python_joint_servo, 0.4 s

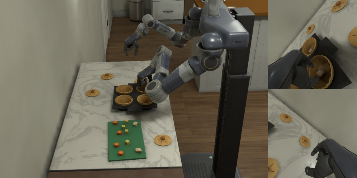R joints 73 58 -63 114 51 -90 21, 463 -315 152, 0 0 -100, 100 0 0, 21, tips 15 21 125, 16 72 125, 6 43 74, -10 40 66, -21 39 60. L joints -1 56 -82 103 19 -115 83, 386 -36 56, 0 18 -98, -100 -2 0, 14, tips 15 -27 124, 15 -68 126, 7 -45 66, -10 -41 60, -22 -41 53. Torso joints 590. Base. Camera 408 1669 1021, 2 -87 -49, -100 -1 -3
right.servo_j([1.266, 1.012, -1.102, 1.995, 0.887, -1.576, 0.372])
right.gripper.move(0.021)
right.move_thumb(0.015, 0.021, 0.125)
right.move_index(0.016, 0.072, 0.125)
right.move_middle(0.006, 0.043, 0.074)
right.move_ring(-0.010, 0.040, 0.066)
right.move_little(-0.021, 0.039, 0.060)
left.servo_j([-0.021, 0.983, -1.433, 1.801, 0.333, -2.000, 1.443])
left.gripper.move(0.014)
left.move_thumb(0.015, -0.027, 0.124)
left.move_index(0.015, -0.068, 0.126)
left.move_middle(0.007, -0.045, 0.066)
left.move_ring(-0.010, -0.041, 0.060)
left.move_little(-0.022, -0.041, 0.053)
torso.move(0.590)
base.move(0.000, 0.000, 0.000)

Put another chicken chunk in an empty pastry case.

right.servo_j([1.265, 1.012, -1.102, 1.997, 0.887, -1.577, 0.374])
right.move_index(0.015, 0.072, 0.125)
right.move_middle(0.006, 0.043, 0.075)
right.move_little(-0.021, 0.040, 0.060)
left.servo_j([0.157, 1.271, -1.580, 1.935, 0.689, -2.020, 1.733])
left.move_index(0.015, -0.067, 0.126)
left.move_middle(0.006, -0.043, 0.072)
left.move_ring(-0.010, -0.042, 0.063)
left.move_little(-0.021, -0.039, 0.058)
